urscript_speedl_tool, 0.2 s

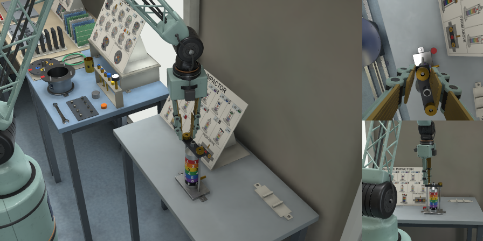R 19 964 1191, 0 100 0, 98 0 18, 32. Camera 2047, 0 61 79, 100 0 0

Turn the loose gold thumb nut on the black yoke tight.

speedl(in_tool([0.000, 0.000, 0.000, 0.03, 0.02, -1.53]), a=5)
rq_move(208)
